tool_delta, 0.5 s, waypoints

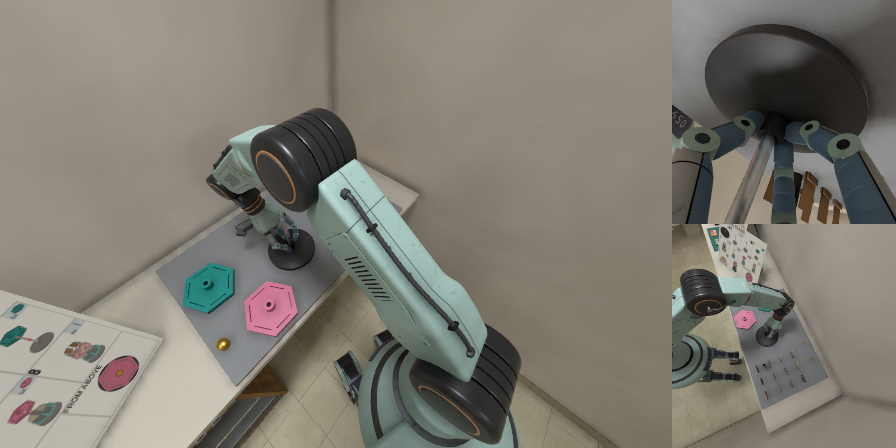R -144 598 377, 48 87 -14, 20 5 98, 17, tips 0 -29 151, 9 5 147, -9 5 147. Base. Camera 1498, 0 81 59, 100 0 0

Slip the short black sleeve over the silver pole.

R500500500500500500502t500496499i500501499m501500499 B500500500
